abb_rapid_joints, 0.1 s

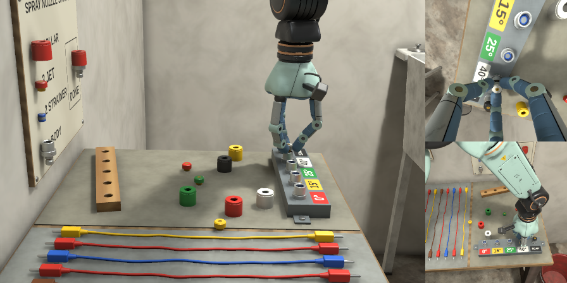R joints 48 32 113 12 31 -59, 283 -340 57, -1 0 -100, 100 3 0, 12, tips 0 -12 147, 13 7 146, -14 8 146. Torso joints 272. Camera 229 575 373, 19 -92 -33, -98 -21 2
MoveAbsJ [47.8,31.8,113.0,11.6,30.6,-59.2], vmax, fine, tool0;
g_MoveTo 12.5;
Set_thumb [0.0,-12.2,146.5];
Set_index [12.8,7.5,146.3];
Set_middle [-13.6,7.9,146.3];
Set_torso [271.9];

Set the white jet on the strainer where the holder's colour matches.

MoveAbsJ [47.8,32.4,113.0,11.8,30.0,-59.4], vmax, fine, tool0;
g_MoveTo 0.0;
Set_thumb [0.0,-5.5,143.7];
Set_index [4.7,2.3,142.4];
Set_middle [-5.7,3.8,142.3];
